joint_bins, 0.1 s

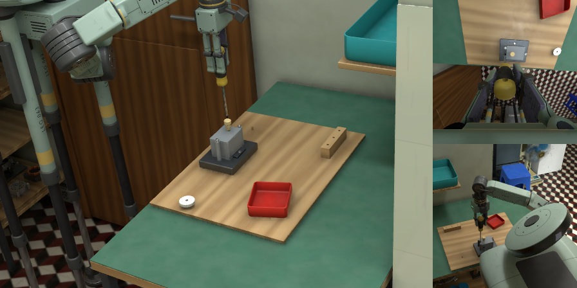R joints 59 118 -64 108 -54 103 58, 609 39 267, 0 0 -100, 6 -100 0, 31. Torso joints 610. Base. Camera 1503 -1283 1008, -49 70 -52, 85 52 -11

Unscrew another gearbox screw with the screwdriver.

128 128 128 128 128 128 173 0 128 128 128 128
